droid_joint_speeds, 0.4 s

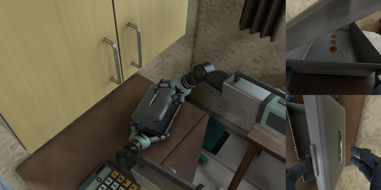R joints 1 85 117 16 -52 -28, 720 -123 149, 55 21 -81, 75 29 59, 70, tips 0 -45 146, 12 42 147, -12 42 147. L joints 2 65 217 76 -63 -18, 708 -22 21, 34 -85 -39, -93 -37 0, 126, tips 0 84 140, 12 -87 139, -12 -81 142. Torso joints 681. Camera 209 430 982, 52 -43 -74, -67 -74 -4

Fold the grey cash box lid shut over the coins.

[0.02, -0.17, -0.005, -0.01, 0.07, -0.04, 0.45, 0.000, 0.002, 0.000, 0.000, 0.000, 0.000, 0.000, 0.000, 0.000, 0.00, 0.00, 0.000, 0.00, 0.00, 0.00, 0.00, 0.000, 0.000, 0.000, 0.000, 0.000, 0.000, 0.000, 0.000, 0.000, 0.000]
